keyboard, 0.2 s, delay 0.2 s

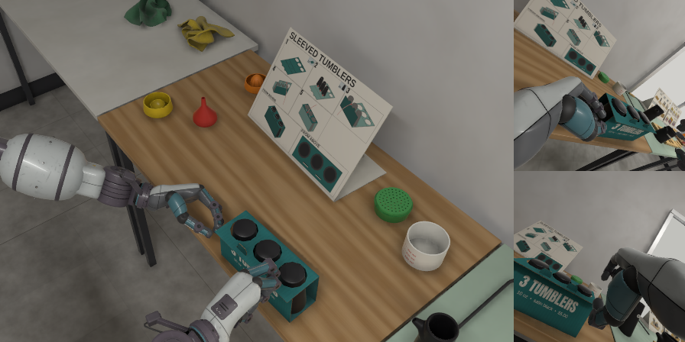R 18 968 565, 53 70 47, 53 -71 47, 28, tips 24 25 133, 25 92 135, 9 55 93. L -108 1043 783, 64 32 -70, -72 -7 -69, 7, tips 22 -44 152, 32 -71 154, 8 -73 154. Base. Camera 1125, 0 73 68, 100 0 0

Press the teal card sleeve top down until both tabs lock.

R> d7 r8 s21 L> a35 r18 w6 z25 thumb 0 7 0 index 0 -7 0 middle -1 -7 0
